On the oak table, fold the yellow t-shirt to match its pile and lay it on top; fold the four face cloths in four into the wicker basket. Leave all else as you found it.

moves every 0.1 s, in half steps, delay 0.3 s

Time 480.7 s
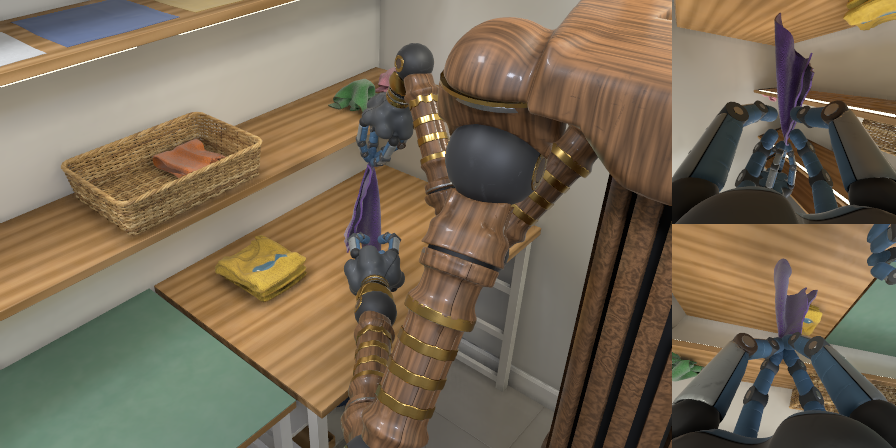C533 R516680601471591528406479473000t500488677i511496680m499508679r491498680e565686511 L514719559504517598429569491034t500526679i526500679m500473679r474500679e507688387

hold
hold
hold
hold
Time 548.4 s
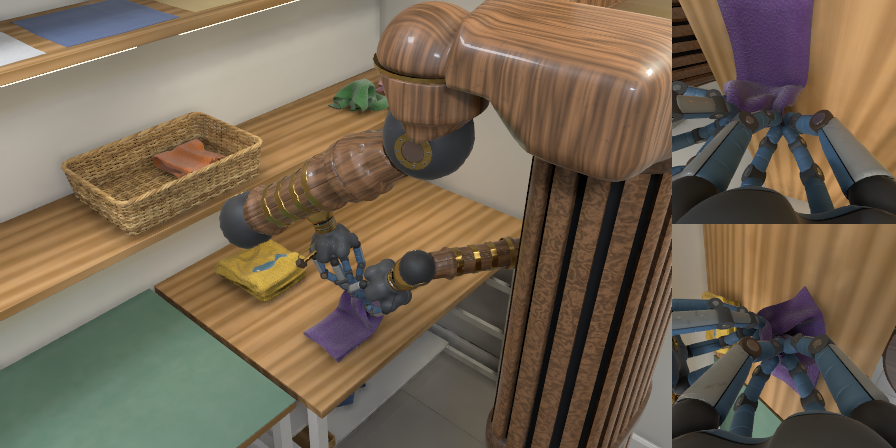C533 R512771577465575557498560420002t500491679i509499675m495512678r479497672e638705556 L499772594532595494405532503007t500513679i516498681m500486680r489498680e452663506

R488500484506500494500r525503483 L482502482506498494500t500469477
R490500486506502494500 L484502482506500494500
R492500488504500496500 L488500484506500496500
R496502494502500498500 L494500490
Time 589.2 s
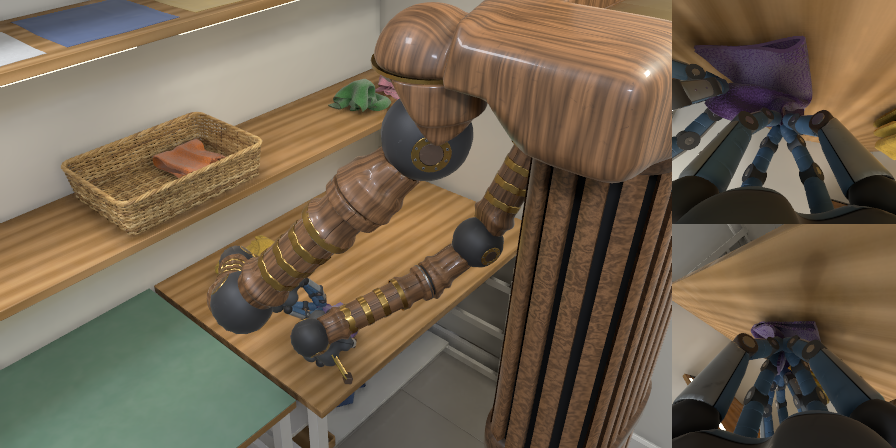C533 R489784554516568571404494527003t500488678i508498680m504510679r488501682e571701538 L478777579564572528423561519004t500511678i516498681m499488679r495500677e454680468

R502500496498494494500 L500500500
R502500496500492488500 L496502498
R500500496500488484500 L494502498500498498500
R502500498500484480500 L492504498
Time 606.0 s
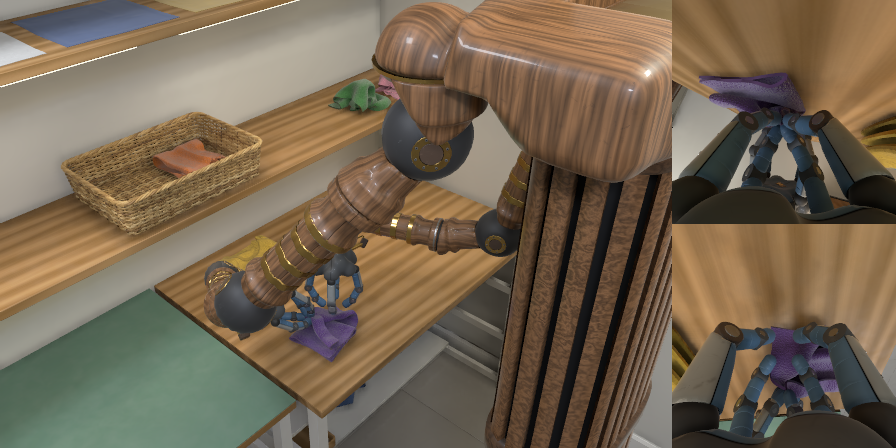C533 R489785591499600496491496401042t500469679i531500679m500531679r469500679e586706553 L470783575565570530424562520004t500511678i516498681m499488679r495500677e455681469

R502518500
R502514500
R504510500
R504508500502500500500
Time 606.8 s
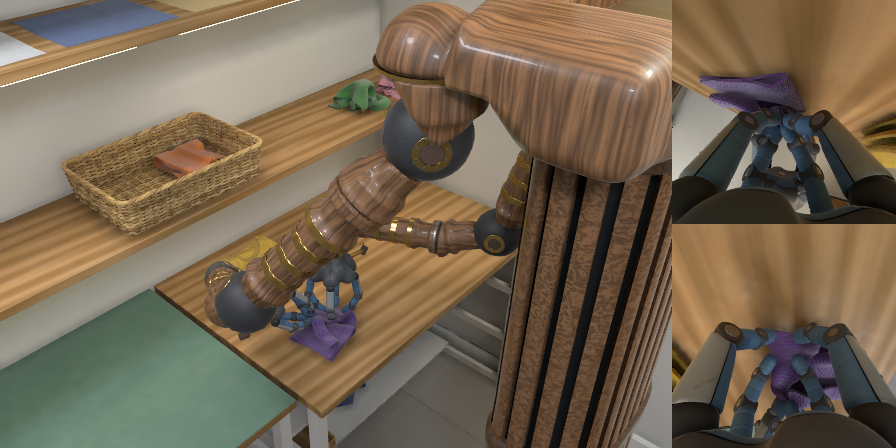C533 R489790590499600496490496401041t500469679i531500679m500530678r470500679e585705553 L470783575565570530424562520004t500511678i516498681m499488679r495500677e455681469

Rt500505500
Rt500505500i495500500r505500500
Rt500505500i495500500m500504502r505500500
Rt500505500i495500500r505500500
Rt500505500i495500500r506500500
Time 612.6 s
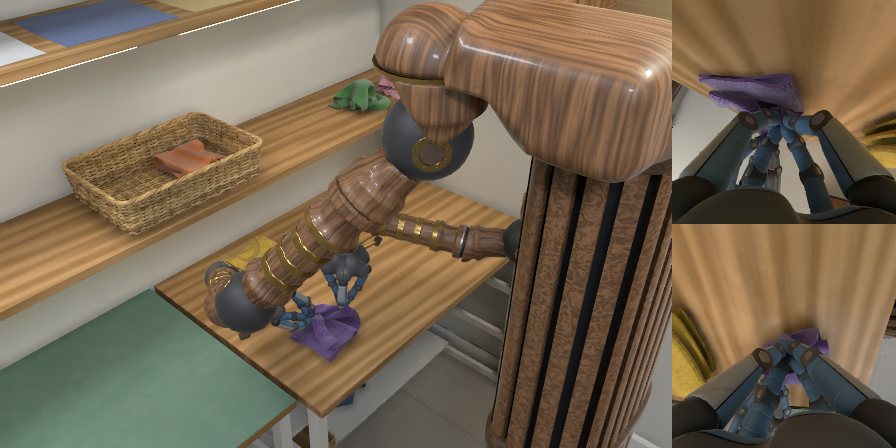C533 R496776585492599511489510401007t500496681i508505682m500522674r495508681e600709547 L471783575565569530424562521004t500511678i516498681m499488679r495500677e455681469

R512482466524502502500
R508488462526500500500t500536474
R504492462528500500500
R500496462528502500500
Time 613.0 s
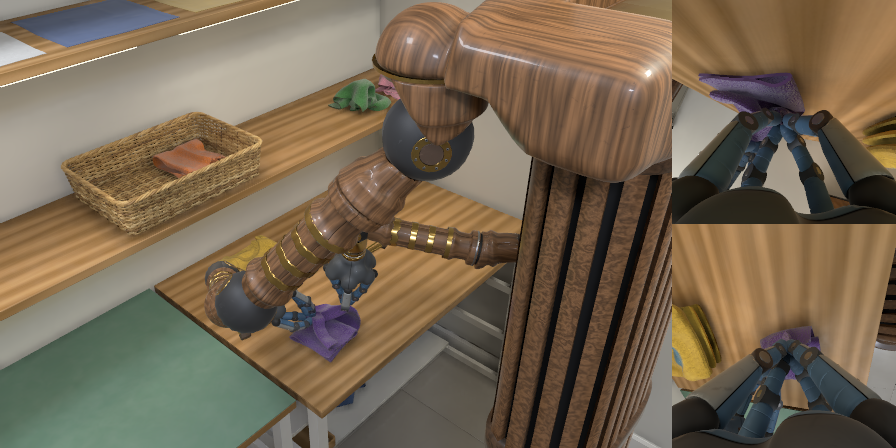C533 R498771579490596527488525404006t500496681i508506682m498521674r495508681e607709544 L471783575566569530425563521004t500511678i516497681m499488679r495500677e455681469

R498500462526502498500
R496502464526500496500
R494504464524502496500
R490506466522502494500
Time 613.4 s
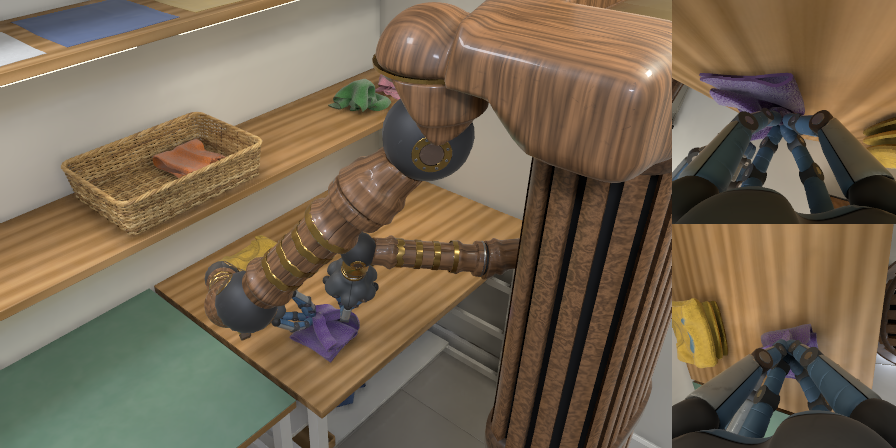C533 R498770571490588546486545411005t500496681i508506682m497521674r495507681e609709542 L471782575566569530425563521004t500511678i516497681m499488679r495500677e455681469

R490508470522502492500
R490510472520502492500
R490510472518502492500
R490510476516504492500
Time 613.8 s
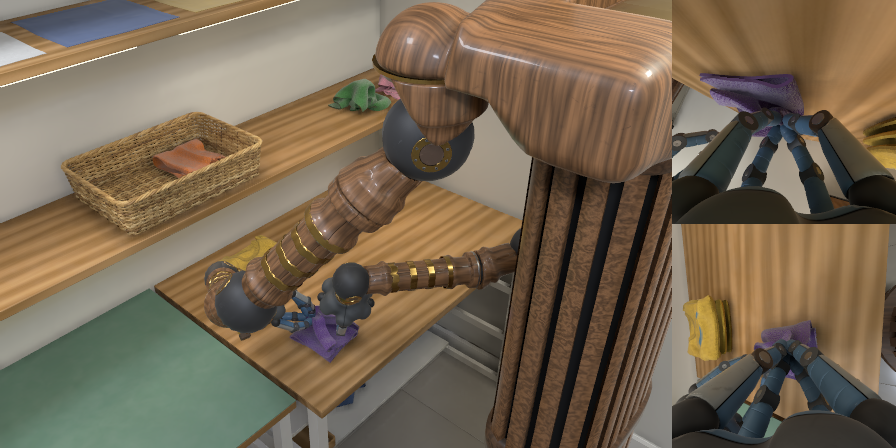C533 R495771565494579562487561421005t500496681i508506682m497521674r495507681e603709541 L471783575566569530425563521004t500511678i516497681m499488679r495500677e455681469

R490508478514502492500
R492506482512502494500
R494506484510502494500
R498504490506502496500
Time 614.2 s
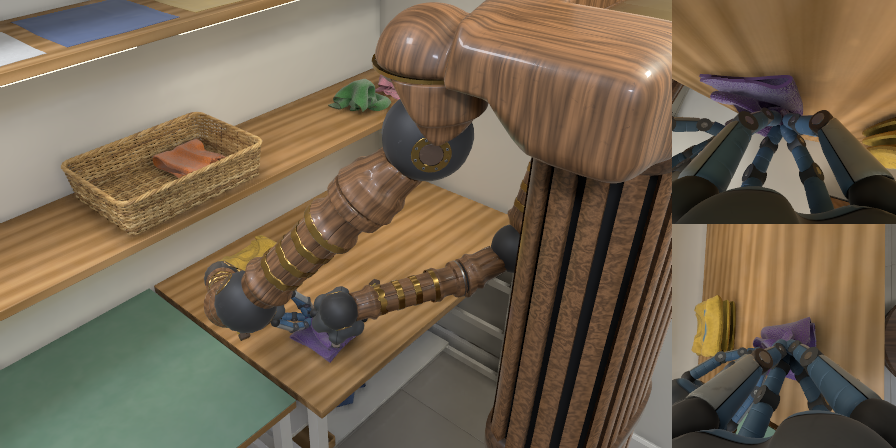C533 R492773561500569572489572431005t500496681i508506682m497521674r495507681e592707540 L470783575566569530425562521004t500511678i516497681m499488679r495500677e455681469

hold
Rm503470479
hold
hold
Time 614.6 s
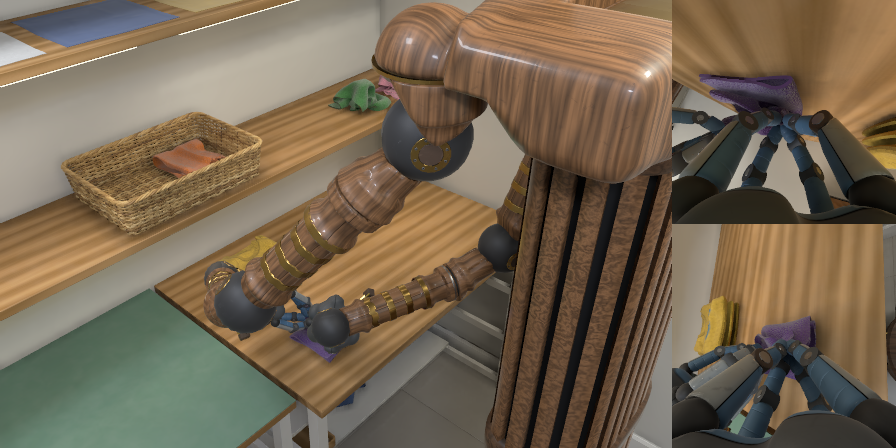C533 R491775559503564577490577437005t500496681i508506682m497521674r495507681e585706539 L470783575566569530425562521004t500511678i516498681m499488679r495500677e455681469

Lt500473480i455502463m501540466r535500469
Lt500487490i472502480m501523482r517500485
Lt500505498i497502493m501499495r492500498
Lt500513501i508503498m501488500r481500503
Lt500514502i509503499m502486501r479500504
R502498498 Lt500511502i510502501m501486502
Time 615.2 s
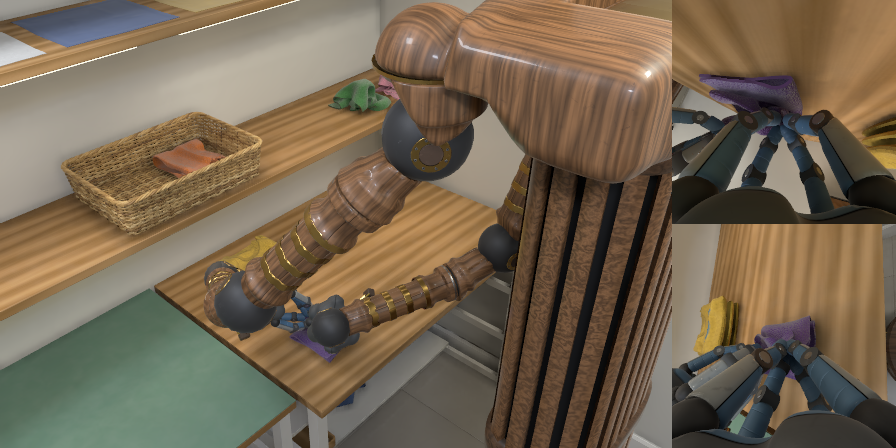C533 R491775559503564577490577436005t500496681i508506682m497521674r495507681e585706539 L470783575565569530425562521005t500512678i517497680m499487679r494500676e455681469

Lt500503500i504500500m500495501r494500501
Lt500499500i501500501m500500501
Lr501500500
hold
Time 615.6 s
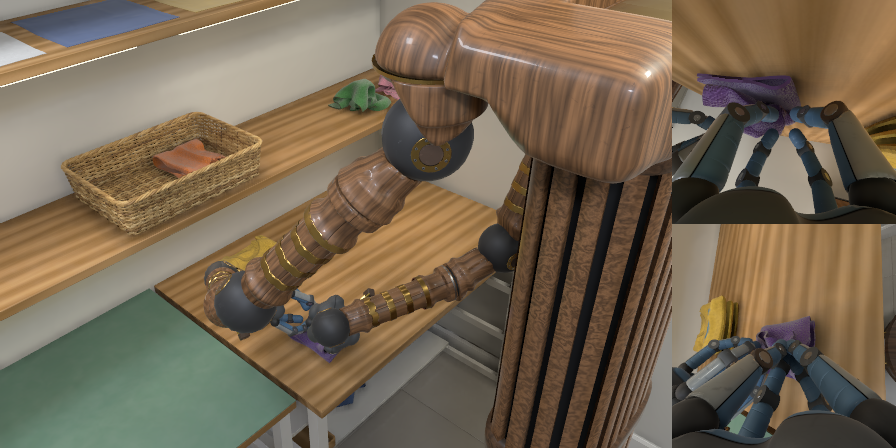C533 R491774558503564577491576436005t500496681i508506682m497521674r495507681e585706539 L470783575565570530424562520034t500527679i525501678m500474678r474500679e455681469

Lr501500500
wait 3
L498496498
L490494492
L480490486
L474486482
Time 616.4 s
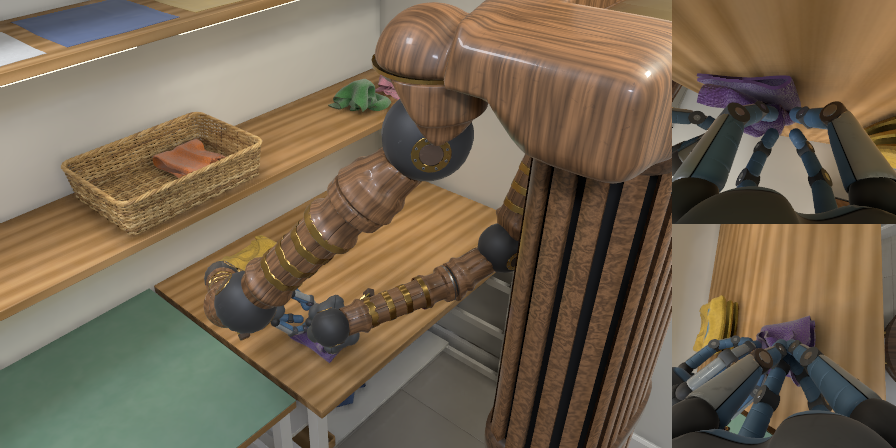C533 R491775558503564577491576436005t500496681i508506682m497521674r495507681e585706539 L470783575565570530424562520031t500525679i525500679m500475679r475500679e455681469

L472482480
L472478480
L474476480e482484488
L478474478
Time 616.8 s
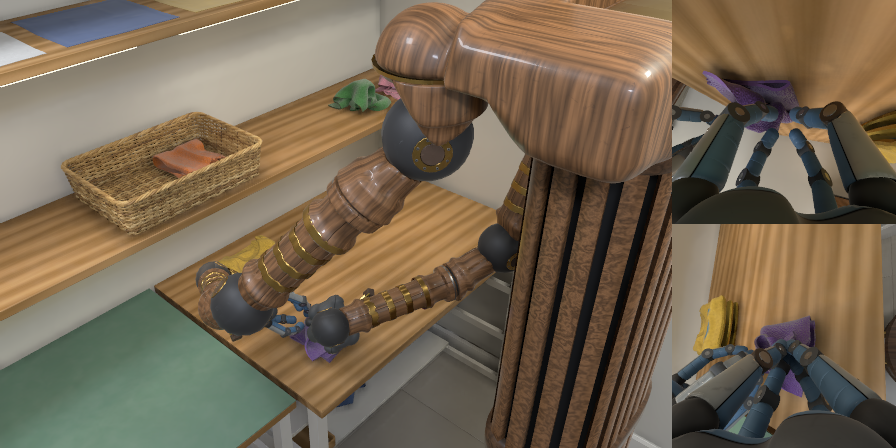C533 R491775558503564577491576436005t500496681i508506682m497521674r495507681e585706539 L465781572565570531424562520031t500525679i525500679m500475679r475500679e453680467

L480474480
L486476484
L492482490
L498492494
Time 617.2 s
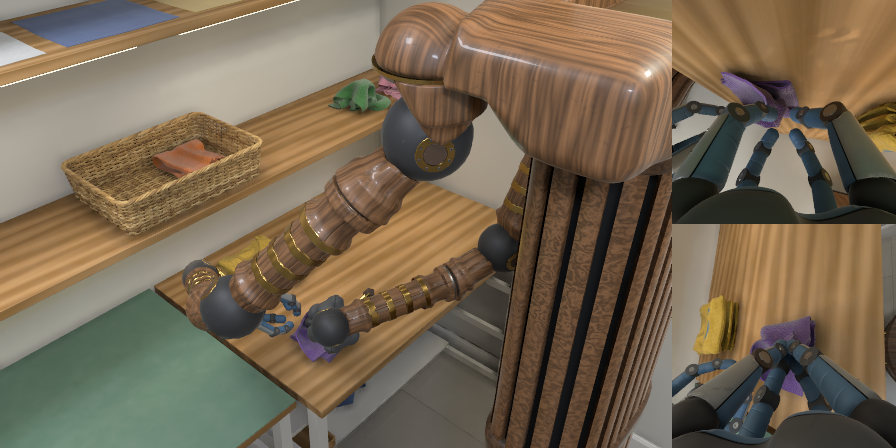C533 R491775558503564577491576436005t500496681i508506682m497521674r495507681e585706539 L459775568565570531424562520031t500525679i525500679m500475679r475500679e450677462

hold
hold
hold
hold
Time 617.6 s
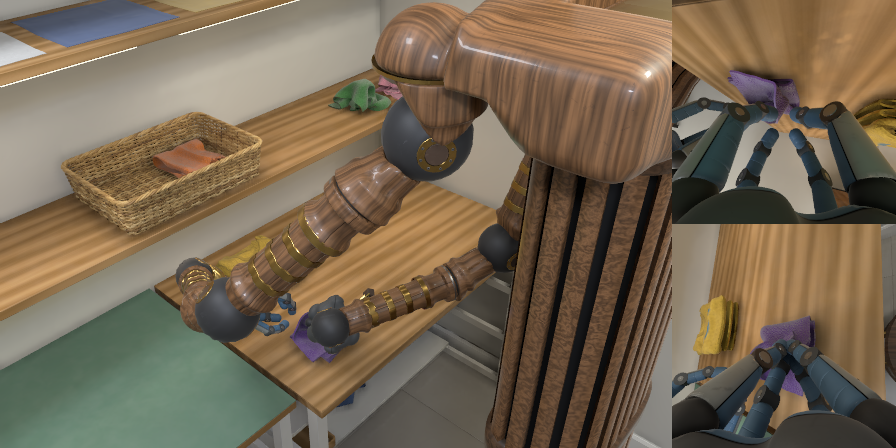C533 R491775558503564577491576436005t500496681i508506682m497521674r495507681e585706539 L457773566565570530424562520031t500525679i525500679m500475679r475500679e449676459

R502502498502500498500e492498490
R500506496504500498500
R496510492504500498500
R496512492506502498500
R496514492506502496500
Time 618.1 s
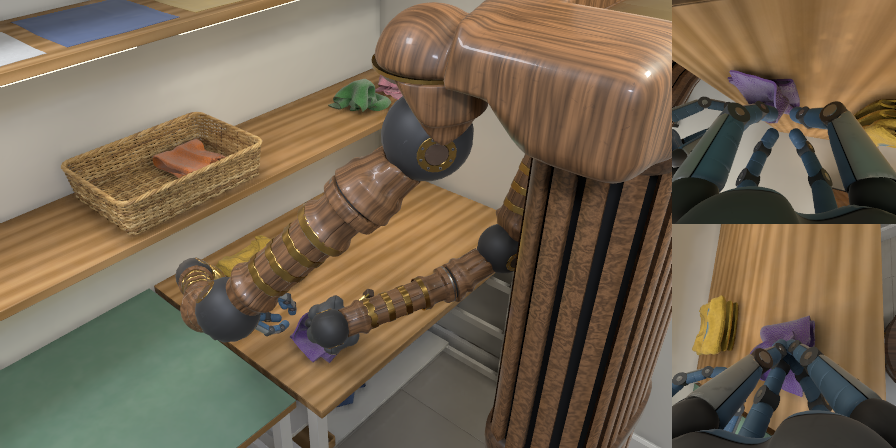C533 R491775558503564577491577437005t500496681i508506682m497521674r495507681e584706538 L457773566565570530424562520031t500525679i525500679m500475679r475500679e449676459

R496514492506502496500
R496512490506502496500
R496512490504502496500
R498510494504502498500
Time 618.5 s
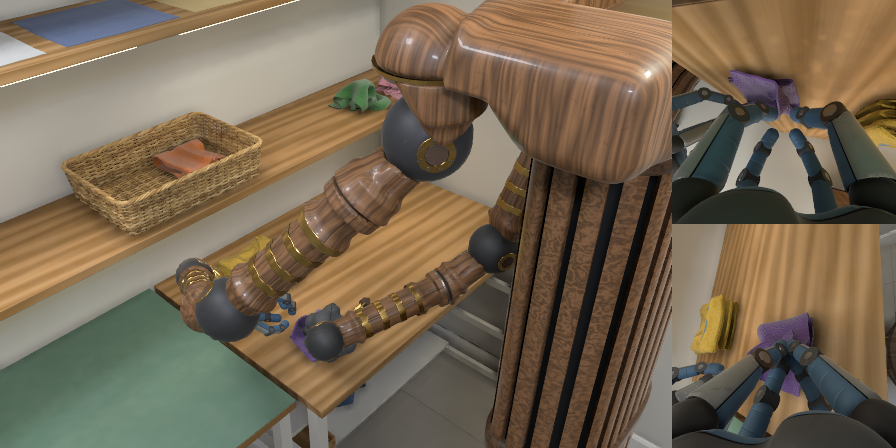C533 R489778556506560580492580441005t500496681i508506682m497521674r495507681e579704536 L457773566565570530424562520031t500525679i525500679m500475679r475500679e449676459

R498508496
R502504496500500498500
hold
R502498500500500500500
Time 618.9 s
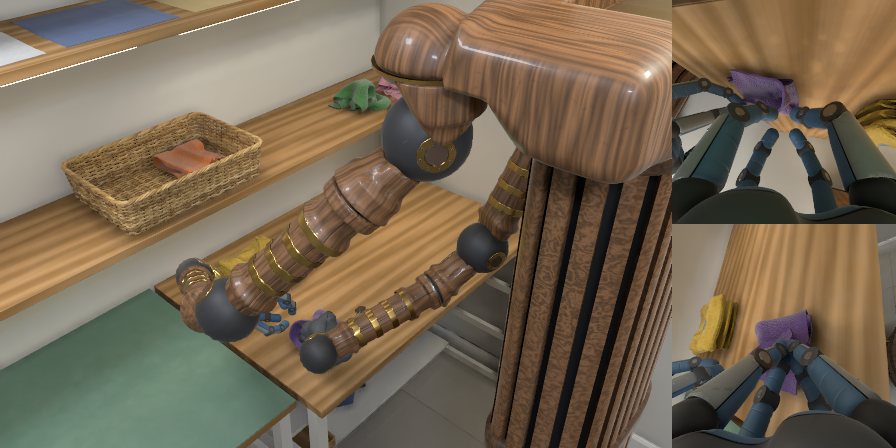C533 R488781555509556582493583444005t500496681i508506682m497521674r495507681e572701534 L457773566565570530424562520031t500525679i525500679m500475679r475500679e449676459

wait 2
Rt500535475i450495460r550495459 L502498500
Rt500523483i463495471m503477486r536495473
Rt500499494i492496490m503492498r505496493
Rt500482498i517496499m503503504r482496497
Rt500481500i519496497m503506505r479496499
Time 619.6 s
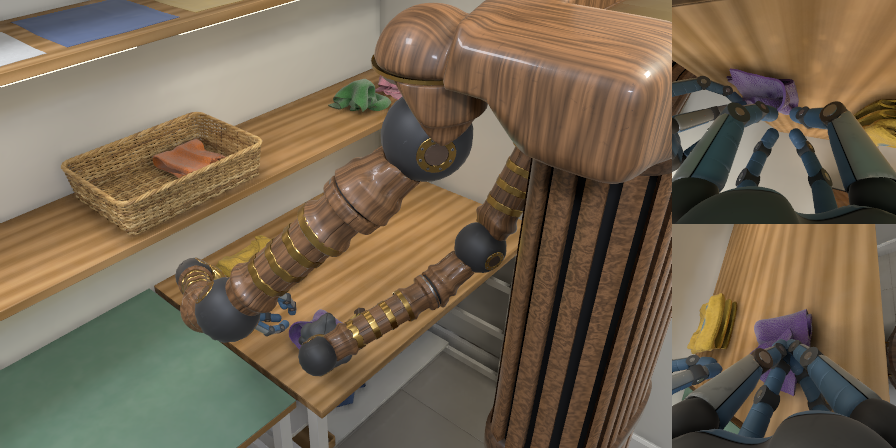C533 R488781554509556582494583444005t500496681i508506682m497521674r495508681e571701533 L457773566565570530424562520031t500525679i525500679m500475679r475500679e449676459

Rt500483502i520496499m501508505r476495500
Rt500493500i509498500m500504502r488496501
Ri502499501r497498500
hold
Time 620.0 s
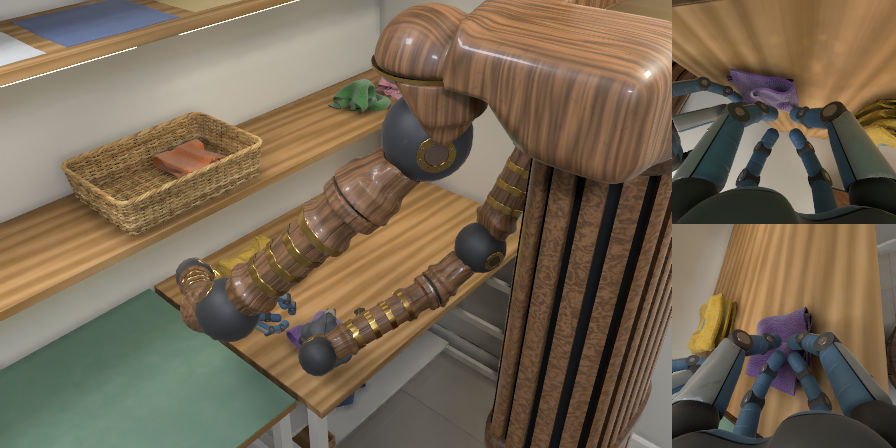C533 R488781554509556582494583444026t500478679i521502679m500524678r480503679e571701533 L457773566565570530424562520031t500525679i525500679m500475679r475500679e449676459

Rr502500500
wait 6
R502498498
R500494484
R500488466
R500484456
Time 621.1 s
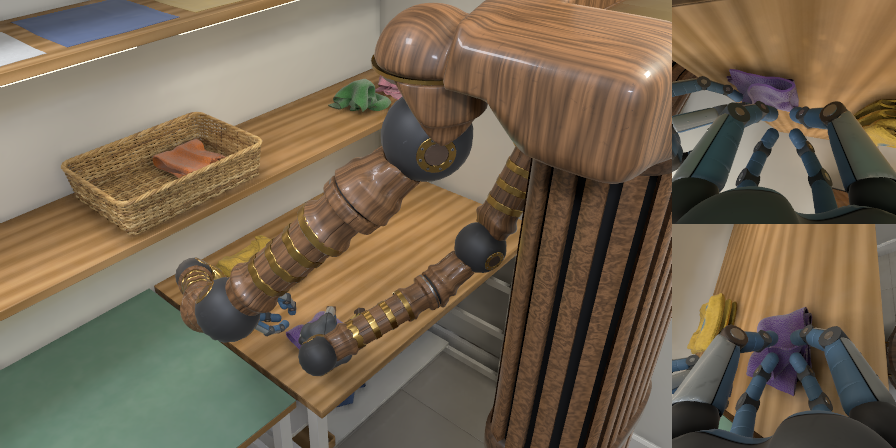C533 R488781554509556582494583444032t500475679i526500679m500526679r474500679e571701533 L457773566565570530424562520031t500525679i525500679m500475679r475500679e449676459

R500482454
R502476458496500500500
R506470464490500502500
R510466474482500504500
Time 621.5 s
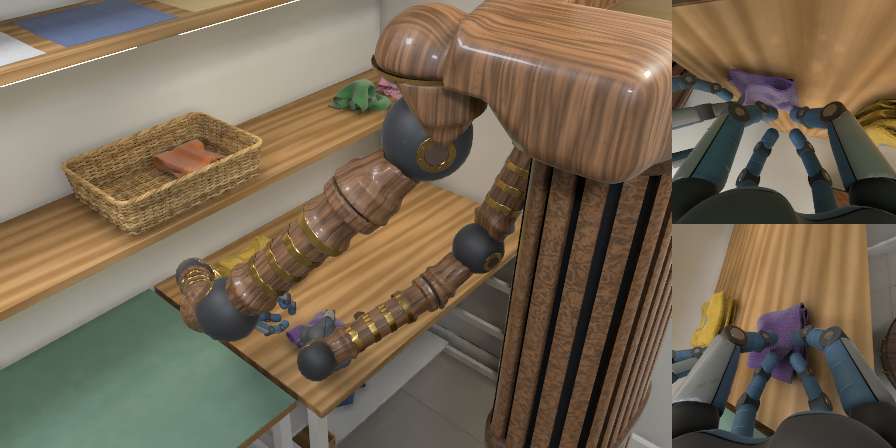C533 R488779548509556583494583444032t500475679i526500679m500526679r474500679e569700531 L457773566565570530424562520031t500525679i525500679m500475679r475500679e449676459

R516464484476500506500
R518462494472498506500
R520464502474498506500
R520468510476498508500
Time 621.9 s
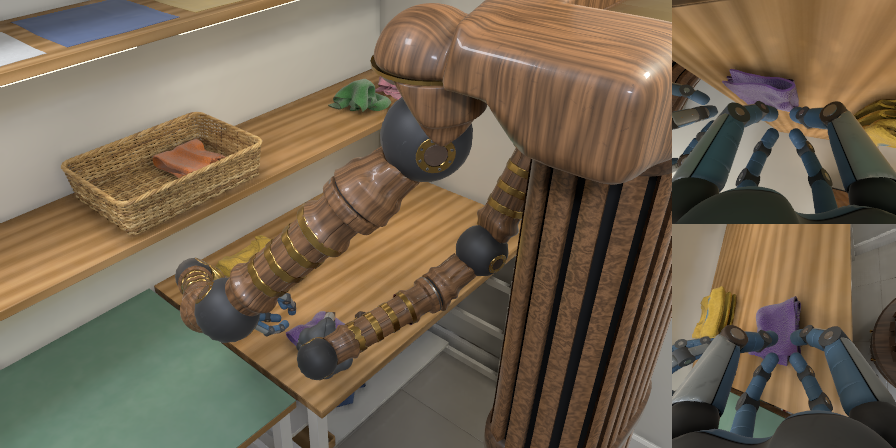C533 R488773540508562578493578438032t500475679i526500679m500526679r474500679e573701531 L457773566565570530424562520031t500525679i525500679m500475679r475500679e449676459

R520472514478498508500
R520476520480498508500
R520480520480498508500
R518482520482498508500
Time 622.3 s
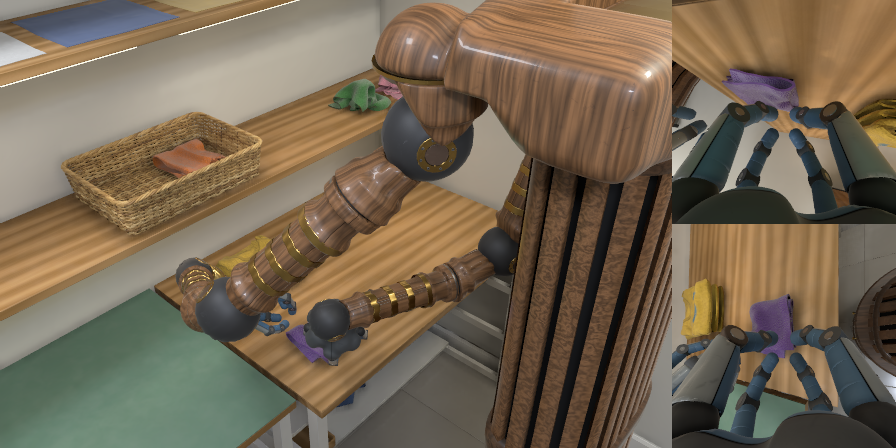C533 R492766539502577563490563423032t500475679i526500679m500526679r474500679e586706536 L457773566565570530424562520031t500525679i525500679m500475679r475500679e449676459

R516484520486498508500
R516488518488498508500
R512490514488498506500
R508494508
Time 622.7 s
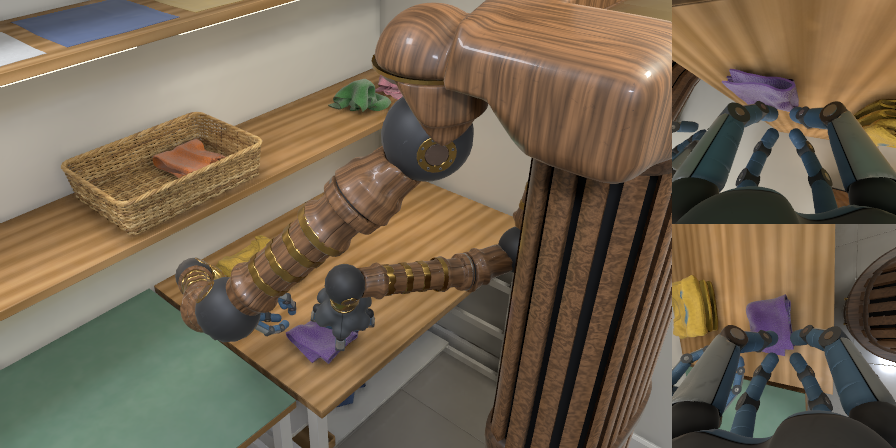C533 R495762543496586550488550414032t500475679i526500679m500526679r474500679e597708539 L457773566565570530424562520031t500525679i525500679m500475679r475500679e449676459

R504498504
hold
hold
R504498506496504504500t500497500i502500500m500502500r497500500 L500494494498498504500t500502500i501500500m500498500r498500500
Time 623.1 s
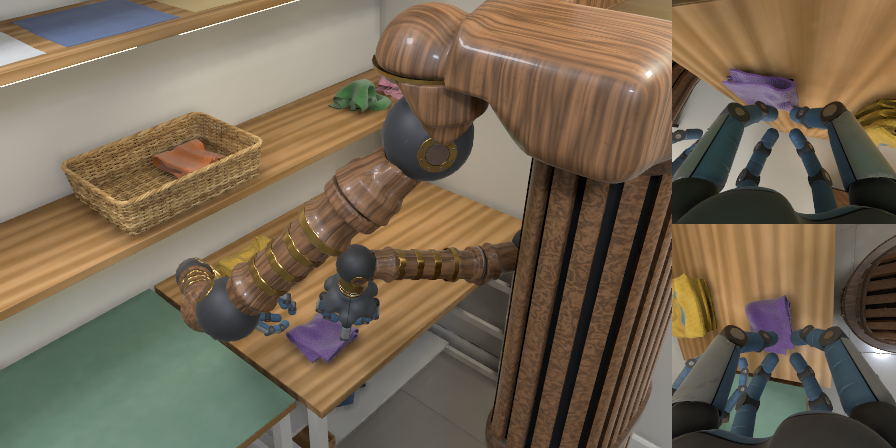C533 R497760546492590543488542410032t500475679i526500679m500526679r474500679e603709541 L457773566565570530424562520031t500525679i525500679m500475679r475500679e449676459

R506500514490510508500t500492500i508500500m500508500r492500500 L498488486498496508500
R508502520488514508500t500487500i513500500m500512500r487500500 L496484480498494512500
R508500520488516508500i511500500m500511500 L494482478498492514500
R508502524486518508500 L494480476498492514500e490484452
